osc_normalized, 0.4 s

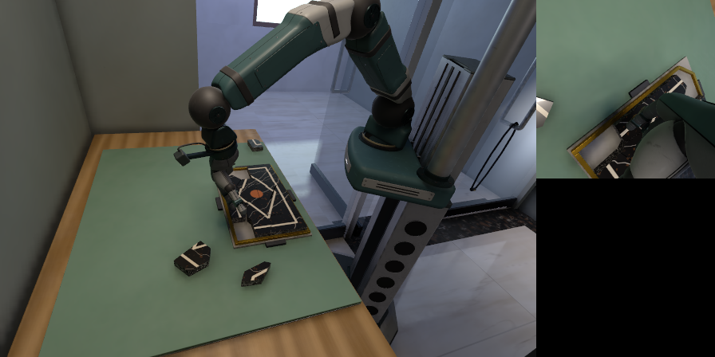R 402 390 93, -57 28 -77, 43 -70 -57, 61, tips 15 -5 124, 15 99 125, 6 44 74. Base. Camera 261 866 515, 13 -82 -56, -97 -23 11

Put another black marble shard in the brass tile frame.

[0.078, 0.145, -0.006, 0.309, -0.132, 0.728, -0.27, 0.000, 0.000, 0.000, 0.000, 0.000, 0.000, 0.000, 0.000, 0.000, 0.000, 0.000, 0.000]
